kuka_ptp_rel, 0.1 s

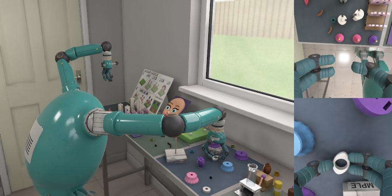R joints 101 85 -76 77 99 -86 -100, 559 -455 10, -1 -1 -100, -42 91 -1, 23, tips 0 -24 130, 12 16 131, -12 16 131. L joints 50 133 0 108 -44 100 -62, 347 370 261, 0 0 -100, 0 -100 0, 26, tips 0 22 129, 12 -21 130, -12 -21 130. Torso joints 387. Base. Camera -289 -1266 675, 48 83 -30, 86 -50 -1

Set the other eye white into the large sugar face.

R: PTP_REL {A1 1.62, A2 0.32, A3 0.93, A4 1.65, A5 0.10, A6 -2.20, A7 0.87}
R: GRIP(7.9)
L: GRIP(25.8)
